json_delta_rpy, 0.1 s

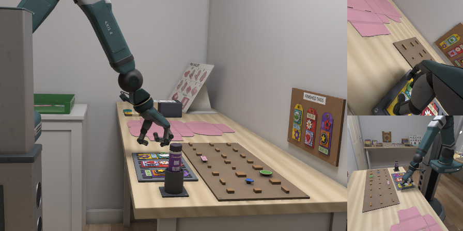R 172 -447 21, -3 12 -99, 21 -97 -13, 26, tips 16 19 106, 16 75 108, 6 43 74. Base. Camera -1053 -300 343, 97 -17 -17, -16 -99 4

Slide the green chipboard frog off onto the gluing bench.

{"arm": {"position": {"x": -9.1, "y": -0.8, "z": 0.4}, "rotation": {"roll": -0.1, "pitch": -0.2, "yaw": -1.1}, "grip": 0.23, "thumb": {"thumb_x": 0.1, "thumb_y": 3.0, "thumb_z": -1.3}, "index": {"index_x": -0.2, "index_y": -1.1, "index_z": -1.0}, "middle": {"middle_x": 0.0, "middle_y": 0.3, "middle_z": -3.5}}}
